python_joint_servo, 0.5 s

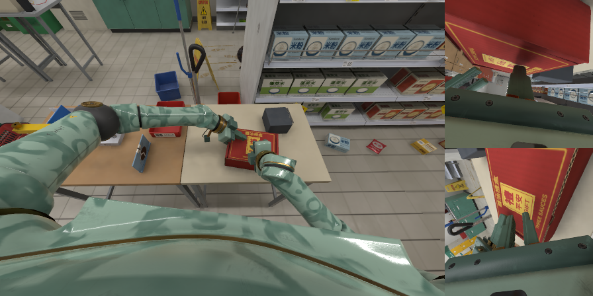R joints 8 20 -44 122 19 -88 -30, 410 -78 939, 68 18 -71, -68 -20 -70, 14. L joints 66 24 -97 79 115 -30 137, 478 -35 922, 11 -76 -64, 99 13 1, 0. Torso joints 428. Base. Camera 105 8 1449, 51 6 -86, 13 -99 0
right.servo_j([0.143, 0.345, -0.765, 2.134, 0.324, -1.533, -0.523])
right.gripper.move(0.014)
left.servo_j([1.157, 0.419, -1.690, 1.384, 1.999, -0.520, 2.384])
left.gripper.move(0.000)
torso.move(0.428)
base.move(0.000, 0.000, 0.000)

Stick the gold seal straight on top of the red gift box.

right.servo_j([0.153, 0.318, -0.740, 2.193, 0.382, -1.639, -0.522])
left.servo_j([1.251, 0.443, -1.739, 1.466, 1.976, -0.511, 2.492])
base.move(0.000, 0.000, 0.001)
